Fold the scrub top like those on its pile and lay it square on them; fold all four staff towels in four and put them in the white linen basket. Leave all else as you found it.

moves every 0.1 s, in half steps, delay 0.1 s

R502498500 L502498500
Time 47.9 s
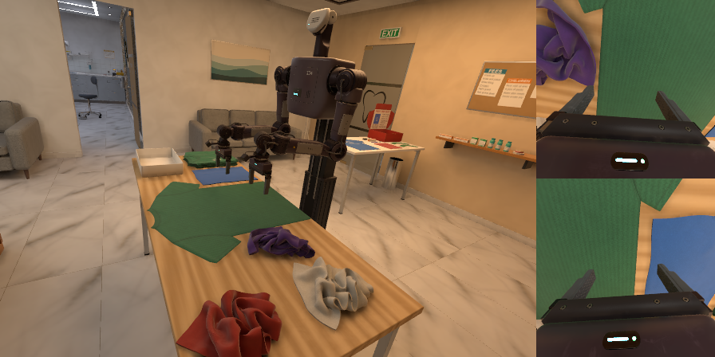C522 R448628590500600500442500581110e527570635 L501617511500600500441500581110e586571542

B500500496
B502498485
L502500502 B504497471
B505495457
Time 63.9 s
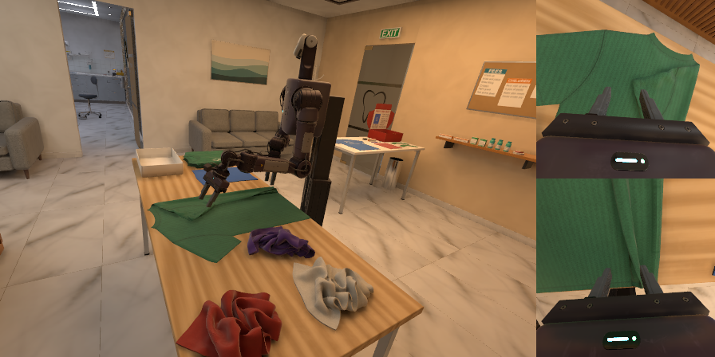C522 R515636579492600496449500586050e533594670 L446630491459589481430482569050e548595541

hold
L502496504
R504500504 L501496506
hold
hold
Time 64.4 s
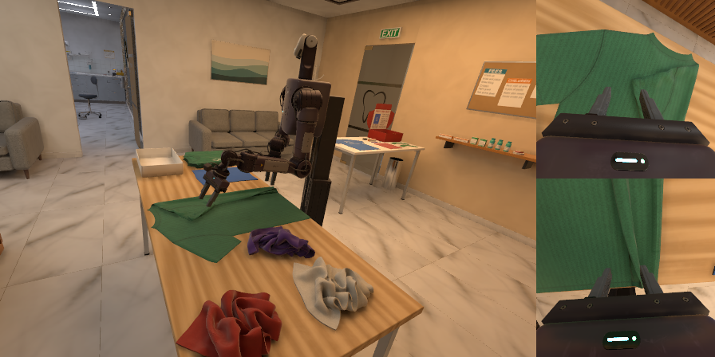C522 R516636579492600496449500586050e533594670 L446630492459589481430482569050e548595540

hold
R465494517496502504490 L521498528498512496490
R429490532495506509500 L539496555497524492500
R415490542495508509500 L546496568497526490500
R415490540497506508500 L546496568497526488500
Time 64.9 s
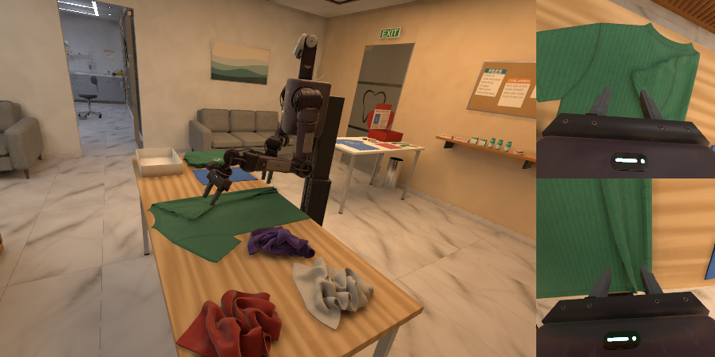C522 R506635583488599494452500588048e534593675 L451630499461591485437486577040e554595546

R415490538497506510500 L546498564497528488500
R415490536495506510500 L546500562499528490500
R415490538495506510500 L546500564499526490500
R415490538497508510500 L546498564497526488500
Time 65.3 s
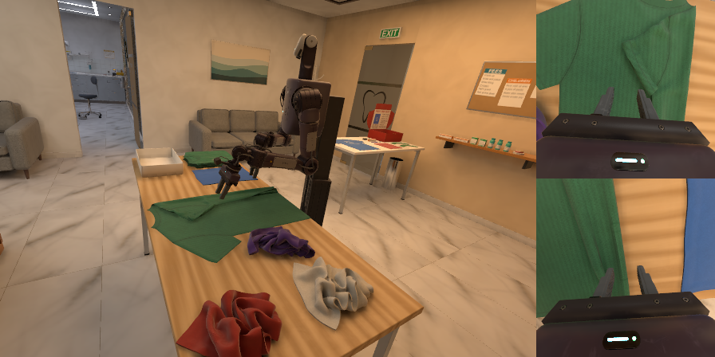C522 R489633591483598492455500589040e536593676 L460630511465593490451491587040e559594552

R417490538497508510500 L546498564497526488500
R415490536497506508500 L546498564499526490500
R415490536495506509500 L546498564499526490500
R417490536495508510500 L546500564499526488500
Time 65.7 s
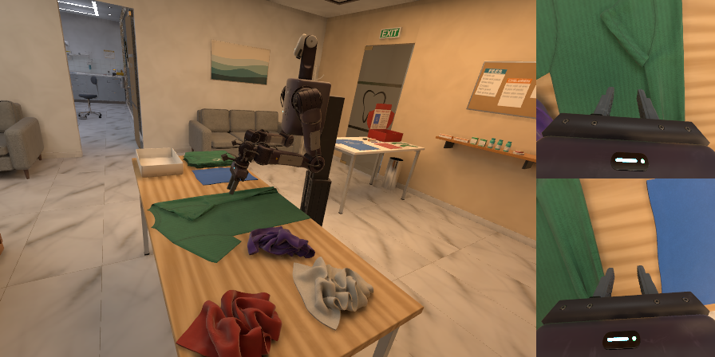C522 R468631600475596489460500592040e540594672 L471629527472596495471497596040e570591557

R417488538497508510500 L546500564497528488500
R421490535497506510500 L543500558499526490500
R452494520 L527500536499516494500
hold
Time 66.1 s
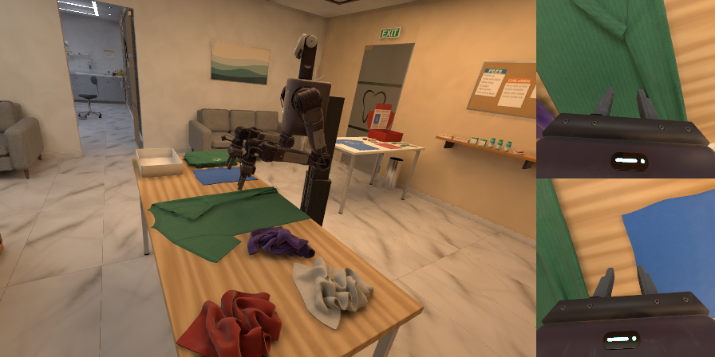C522 R450629607468594488465500594040e539595666 L480629540479598498490500600040e577589557

L502498502
R502498500
hold
hold
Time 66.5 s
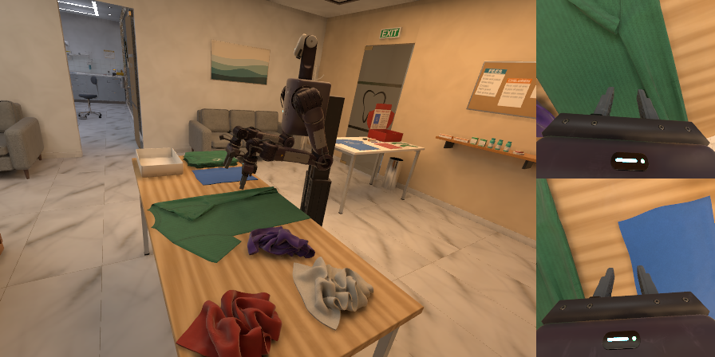C522 R450629607468594488465500594040e539595666 L481629541479598498491500600040e577589557

R502498500 L502500498
R502498498
hold
R502498500
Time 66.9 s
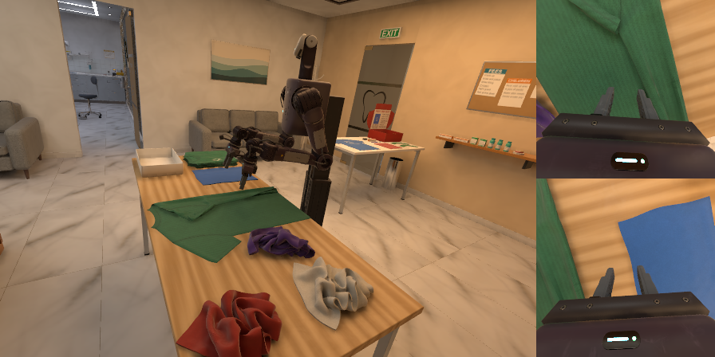C522 R449629607468594488465500594040e539595666 L481629540479598498491500600040e577588557

hold
hold
Le503500494
Le507500485
L502500500e509500483
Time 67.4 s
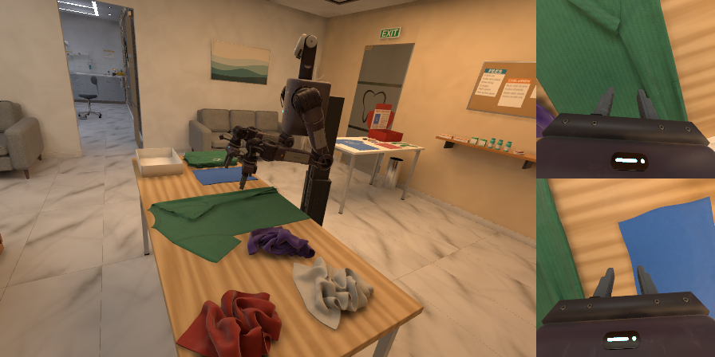C522 R449629607468594488465500594040e539595666 L480629540479598498491500600040e577588557

Le507500487
hold
hold
hold
B500501504
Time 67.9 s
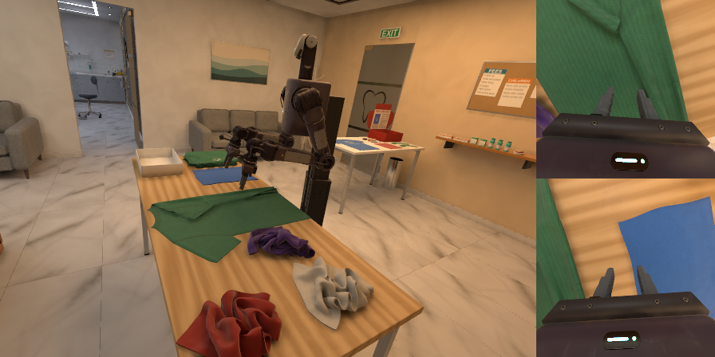C522 R449629607468594488465500594040e539595666 L480630540479598498491500600040e579588554

B500502512
B500505524
B501507535
B501509545
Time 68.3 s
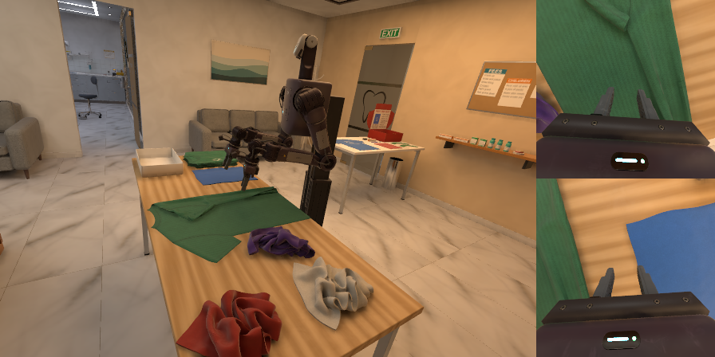C522 R449629601468594486460500592040e537595664 L484629535479598497486500599040e580588554

B501511554
B501512562
B501513568
B501514573
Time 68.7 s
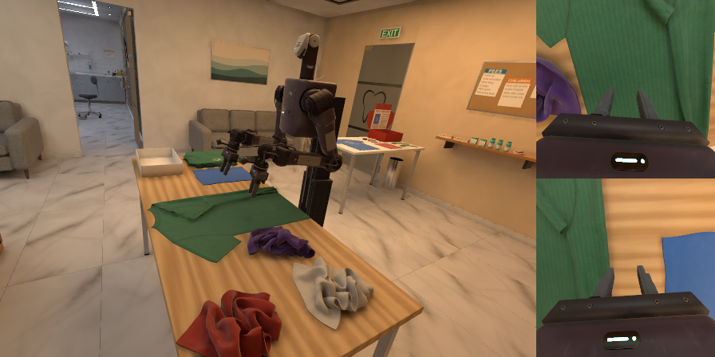C522 R451629576471594481445500584040e527595655 L496630518480598493469500595040e588588553

B501515576
B501516578
B501516577
B501515575
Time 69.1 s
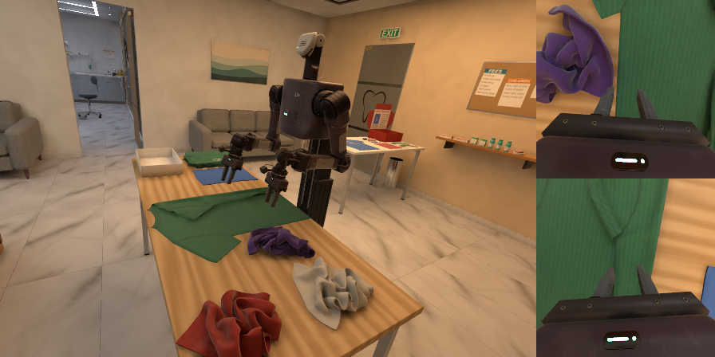C522 R463629541477594474425500566040e514595635 L521630497482598488445500584040e601588555

B500514572
B500513567
B501512560
B501510552
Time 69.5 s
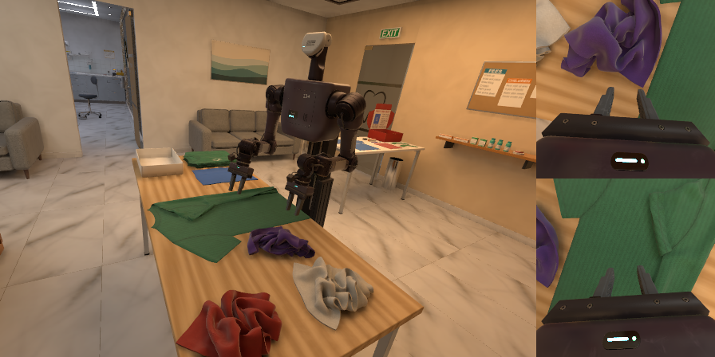C522 R478629517483594470413500550040e508595620 L545629485485598485429500571040e611588559

B501508543
B501506532
B500504521
B500502510
